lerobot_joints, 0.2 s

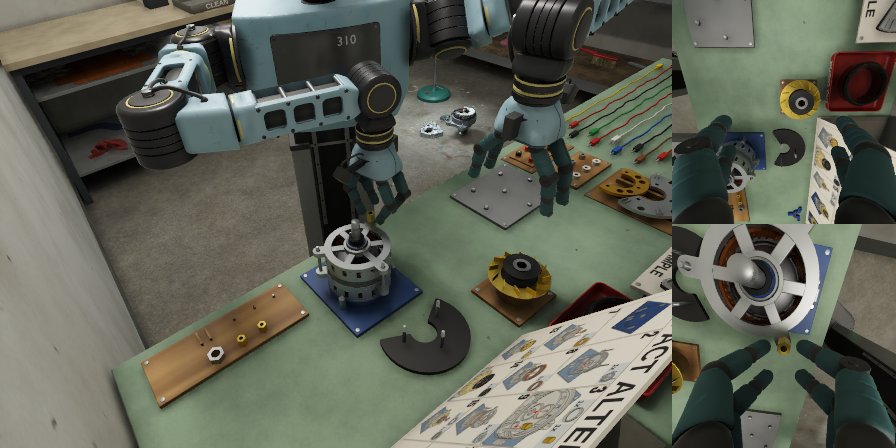R joints 91 10 -90 111 -89 90 61, 316 50 123, 0 0 -100, -76 -65 0, 26, tips 19 -21 131, 19 21 131, -19 20 131, -19 -20 131. L joints 130 58 -118 114 -69 89 79, 423 241 220, 0 0 -100, 87 49 0, 108, tips 19 62 132, 19 -62 131, -19 -62 131, -19 63 131. Torso joints 701. Base. Camera 917 -51 611, -76 3 -65, 11 99 -9
{"right_j1.pos": 91.0, "right_j2.pos": 9.9, "right_j3.pos": -89.8, "right_j4.pos": 111.3, "right_j5.pos": -89.3, "right_j6.pos": 89.8, "right_j7.pos": 61.2, "right_grip.pos": 23, "right_thumb_x.pos": 18.8, "right_thumb_y.pos": -21.3, "right_thumb_z.pos": 131.3, "right_index_x.pos": 18.6, "right_index_y.pos": 20.6, "right_index_z.pos": 130.7, "right_middle_x.pos": -18.6, "right_middle_y.pos": 20.2, "right_middle_z.pos": 130.9, "right_ring_x.pos": -18.6, "right_ring_y.pos": -20.2, "right_ring_z.pos": 130.7, "left_j1.pos": 130.1, "left_j2.pos": 58.2, "left_j3.pos": -117.5, "left_j4.pos": 113.6, "left_j5.pos": -68.8, "left_j6.pos": 89.3, "left_j7.pos": 79.5, "left_grip.pos": 97, "left_thumb_x.pos": 18.8, "left_thumb_y.pos": 62.0, "left_thumb_z.pos": 131.5, "left_index_x.pos": 18.6, "left_index_y.pos": -62.5, "left_index_z.pos": 131.4, "left_middle_x.pos": -18.6, "left_middle_y.pos": -62.3, "left_middle_z.pos": 131.1, "left_ring_x.pos": -18.6, "left_ring_y.pos": 62.5, "left_ring_z.pos": 131.1, "t1.pos": 700.8, "forward.pos": 0.0, "left.pos": 0.0, "turn_left.pos": 0.0}

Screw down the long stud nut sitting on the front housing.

{"right_j1.pos": 90.7, "right_j2.pos": 12.1, "right_j3.pos": -89.6, "right_j4.pos": 114.5, "right_j5.pos": -89.3, "right_j6.pos": 90.0, "right_j7.pos": 22.2, "right_grip.pos": 23, "right_thumb_x.pos": 18.8, "right_thumb_y.pos": -21.2, "right_thumb_z.pos": 131.4, "right_index_x.pos": 18.6, "right_index_y.pos": 21.6, "right_index_z.pos": 130.8, "right_middle_x.pos": -18.6, "right_middle_y.pos": 20.7, "right_middle_z.pos": 131.1, "right_ring_x.pos": -18.6, "right_ring_y.pos": -20.1, "right_ring_z.pos": 130.6, "left_j1.pos": 130.1, "left_j2.pos": 58.2, "left_j3.pos": -117.5, "left_j4.pos": 113.6, "left_j5.pos": -68.8, "left_j6.pos": 89.3, "left_j7.pos": 79.5, "left_grip.pos": 97, "left_thumb_x.pos": 18.8, "left_thumb_y.pos": 62.3, "left_thumb_z.pos": 131.4, "left_index_x.pos": 18.6, "left_index_y.pos": -62.9, "left_index_z.pos": 131.2, "left_middle_x.pos": -18.6, "left_middle_y.pos": -62.8, "left_middle_z.pos": 131.8, "left_ring_x.pos": -18.6, "left_ring_y.pos": 62.9, "left_ring_z.pos": 131.5, "t1.pos": 700.8, "forward.pos": 0.1, "left.pos": -0.2, "turn_left.pos": 0.0}
